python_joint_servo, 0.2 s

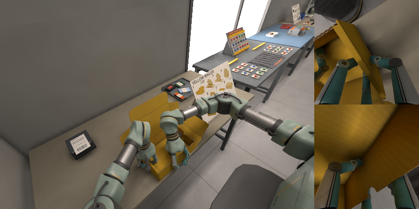R joints 87 15 -96 84 -99 104 36, 430 -4 23, -41 12 -90, -91 -1 42, 28, tips 0 -21 144, 19 14 146, -19 10 146. L joints 86 25 -85 88 -128 113 116, 532 108 42, -4 -3 -100, -1 100 -3, 3, tips 0 17 144, 5 -3 141, -5 -4 140. Torso joints 267. Base. Camera 215 281 703, 60 -48 -64, -67 -74 -6
right.servo_j([1.523, 0.257, -1.668, 1.472, -1.732, 1.809, 0.630])
right.gripper.move(0.028)
right.move_thumb(0.000, -0.021, 0.144)
right.move_index(0.019, 0.014, 0.146)
right.move_middle(-0.019, 0.010, 0.146)
left.servo_j([1.499, 0.443, -1.491, 1.534, -2.236, 1.969, 2.025])
left.gripper.move(0.003)
left.move_thumb(0.000, 0.017, 0.144)
left.move_index(0.005, -0.003, 0.141)
left.move_middle(-0.005, -0.004, 0.140)
torso.move(0.267)
base.move(0.000, 0.000, 0.000)

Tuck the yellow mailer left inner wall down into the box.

right.servo_j([1.515, 0.251, -1.675, 1.460, -1.725, 1.817, 0.611])
right.gripper.move(0.029)
right.move_thumb(0.000, -0.024, 0.146)
right.move_index(0.019, 0.012, 0.146)
right.move_middle(-0.018, 0.011, 0.146)
left.servo_j([1.497, 0.457, -1.485, 1.525, -2.227, 1.963, 2.005])
left.gripper.move(0.019)
left.move_thumb(0.000, -0.008, 0.129)
left.move_index(-0.021, 0.012, 0.119)
left.move_middle(0.019, 0.011, 0.119)
